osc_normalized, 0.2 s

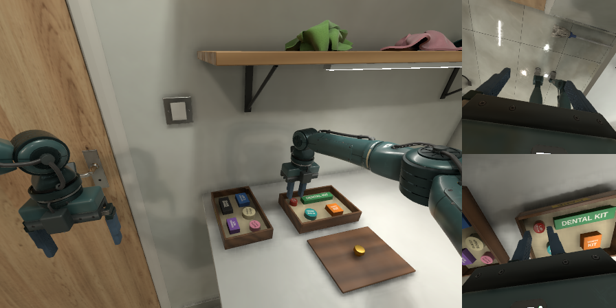R 597 -371 68, 1 0 -100, 0 -100 0, 32. L 457 202 162, -1 0 -100, 0 -100 0, 110. Base. Camera 118 -22 511, 86 -21 -46, -24 -97 0

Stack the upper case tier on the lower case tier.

[-0.073, 0.074, 0.185, -0.002, -0.007, 0.000, 0.68, 0.000, 0.000, 0.000, 0.000, 0.000, 0.000, -1.00, 0.000, 0.000, 0.000]
